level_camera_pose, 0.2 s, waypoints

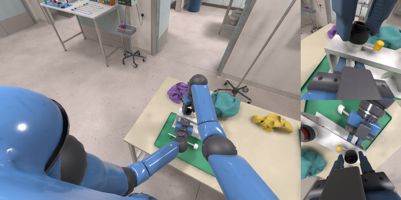R 220 685 489, 0 100 0, -97 0 -23, 48. L 220 775 487, 32 34 88, 94 0 -34, 28. Base. Camera 867, 0 77 64, 100 0 0
R555671372500600500403500477048 L555694372532534588594500466028 B500500500

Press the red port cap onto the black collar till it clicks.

R555669372 L554693369
